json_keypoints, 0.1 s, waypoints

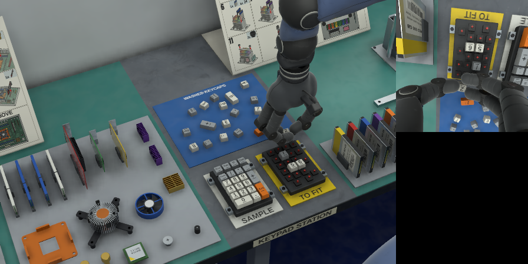R 684 -31 903, 1 0 -100, -16 99 -1, 5, tips 0 -16 159, 15 8 158, -15 16 161. Camera -237 438 1964, 67 -19 -72, -31 -95 -3
{"arm": {"points": [683.1, -30.2, 1023.4, 686.3, -43.2, 903.5, 682.4, -18.2, 903.3], "thumb": [0.0, -16.0, 159.0], "index": [15.2, 7.6, 158.3], "middle": [-15.2, 15.9, 161.3]}}

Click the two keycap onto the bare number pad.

{"arm": {"points": [631.1, -21.0, 1023.3, 632.6, -31.5, 903.4, 629.3, -11.8, 903.3], "thumb": [0.0, -12.6, 157.2], "index": [15.2, 7.3, 158.1], "middle": [-15.2, 10.8, 159.4]}}
